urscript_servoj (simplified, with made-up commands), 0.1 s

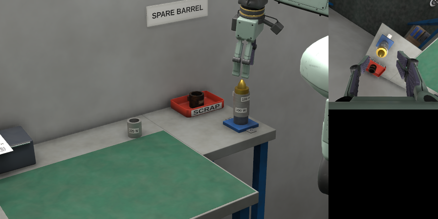R joints 68 123 -79 88 -63 93 172, 736 -143 193, 16 -4 -99, -54 83 -13, 70. Torso joints 550. Base. Camera -351 740 668, 80 -46 -40, -51 -86 -3
servoj([1.1866, 2.1469, -1.3734, 1.5378, -1.1029, 1.6277, 3.0083])
rq_move(106)
set_torso([0.550])
set_base([0.000, 0.000, 0.0000])

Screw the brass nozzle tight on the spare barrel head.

servoj([1.1941, 2.1377, -1.3582, 1.5536, -1.1161, 1.6279, 3.0020])
set_base([0.000, 0.000, 0.0001])
